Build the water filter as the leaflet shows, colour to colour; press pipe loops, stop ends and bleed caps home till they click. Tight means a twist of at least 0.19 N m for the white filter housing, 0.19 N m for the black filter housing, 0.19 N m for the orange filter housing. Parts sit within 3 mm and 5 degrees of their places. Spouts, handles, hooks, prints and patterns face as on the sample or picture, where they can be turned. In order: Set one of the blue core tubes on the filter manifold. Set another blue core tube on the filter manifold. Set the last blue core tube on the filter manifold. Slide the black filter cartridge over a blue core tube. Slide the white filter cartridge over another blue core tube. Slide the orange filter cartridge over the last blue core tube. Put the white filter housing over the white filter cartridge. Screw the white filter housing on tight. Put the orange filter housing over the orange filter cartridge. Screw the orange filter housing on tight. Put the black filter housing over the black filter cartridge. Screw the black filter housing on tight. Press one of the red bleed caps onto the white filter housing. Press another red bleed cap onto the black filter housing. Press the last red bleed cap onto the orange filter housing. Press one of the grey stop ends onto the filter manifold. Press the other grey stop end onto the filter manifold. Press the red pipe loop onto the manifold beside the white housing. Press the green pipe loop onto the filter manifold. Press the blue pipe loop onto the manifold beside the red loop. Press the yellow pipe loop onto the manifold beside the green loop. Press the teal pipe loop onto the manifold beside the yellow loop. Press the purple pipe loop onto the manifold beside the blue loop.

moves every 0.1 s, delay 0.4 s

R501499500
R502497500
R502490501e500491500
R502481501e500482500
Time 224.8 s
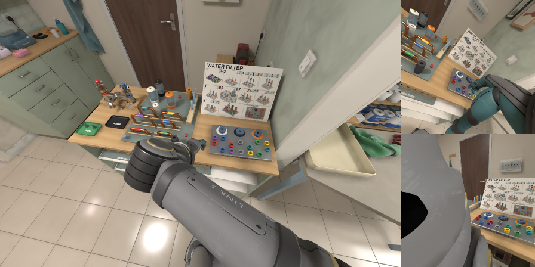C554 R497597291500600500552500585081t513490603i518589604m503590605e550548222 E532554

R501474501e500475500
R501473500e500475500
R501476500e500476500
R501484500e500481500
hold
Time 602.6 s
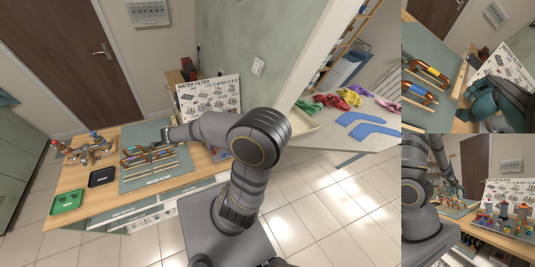C551 R469642345500600500491500600027t513520605i518559605m504560606e529550283 E481551

R490513498500494501500
hold
hold
hold
hold
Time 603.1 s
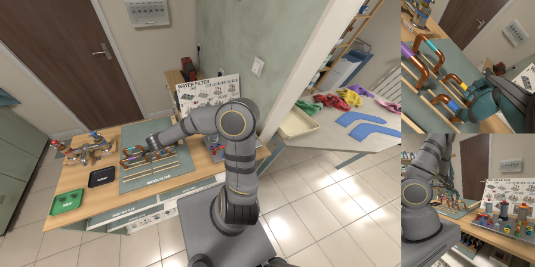C551 R451651341500600500468500595027t513520605i518559605m504560606e525558303 E481551

hold
hold
R502499501
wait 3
R501505501499499500500
R501509501
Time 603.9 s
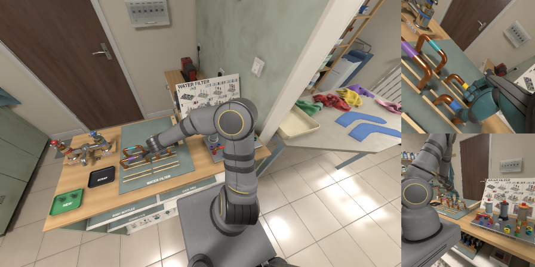C551 R451652341500600500467500594027t513520605i518559605m504560606e524558304 E481551

R500512500
R500511500
R500511500
R501509501
R501506500
hold
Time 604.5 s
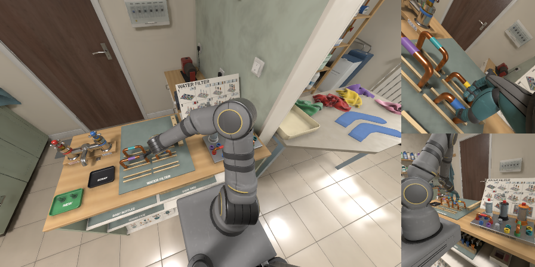C551 R451655341500600499466501594027t513520605i518559605m504560606e524560306 E481551

R500500500
R500500501
hold
Rt500503500i500498500m500496500
Rt500506500i500495500m500494500
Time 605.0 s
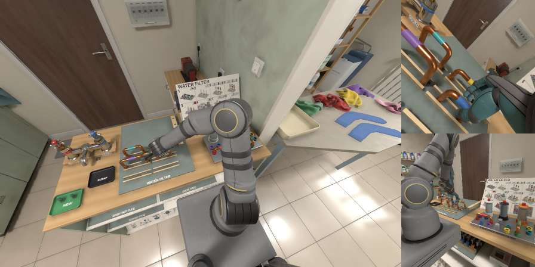C551 R451658341500600499466501594027t513520605i518559605m504560606e523561308 E481551

hold
Rt500505500i500495500m500494500
Rt500505500i500495500m500494500
Rt500505500i500495500m500494500
Rt500500499i500495500m500499499
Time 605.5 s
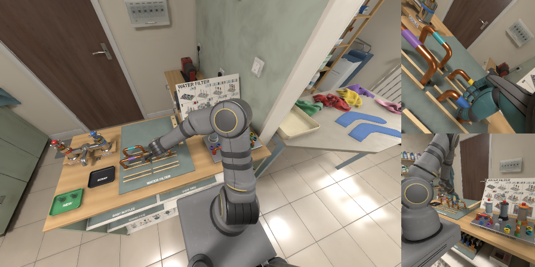C551 R451658341500600499466501594018t513524605i518556605m504555606e523561308 E481551

Rt500502499i500498500m500498499
Rt500507498i500497499m500497499
Rt501513497i500495498m500495499
Rt501516495i499493497m500495498
Rm500494497
